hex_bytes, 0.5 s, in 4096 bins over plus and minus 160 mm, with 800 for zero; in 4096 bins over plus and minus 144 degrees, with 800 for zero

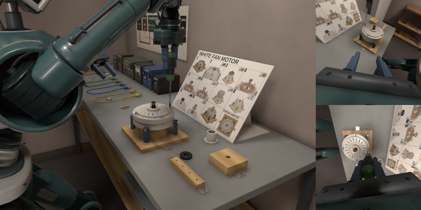R 41 172 835, 0 100 1, 76 -1 65, 29. L -208 242 977, 65 55 -52, -62 -1 -78, 48. Base. Camera 436, 0 36 93, 100 0 0

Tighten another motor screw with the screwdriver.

8007F475E7FF8016A8FD18008008008008008008F6800800800
